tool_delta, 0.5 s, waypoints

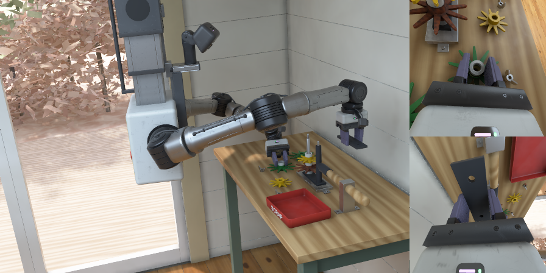R 448 635 1631, 0 100 0, -97 0 -25, 39. L 242 830 1956, 7 46 -88, -100 0 -8, 32. Base. Camera 868, -3 33 94, 100 10 0

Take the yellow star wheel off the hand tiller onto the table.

R501500499501500499490 L504500498500499500517 B499500500
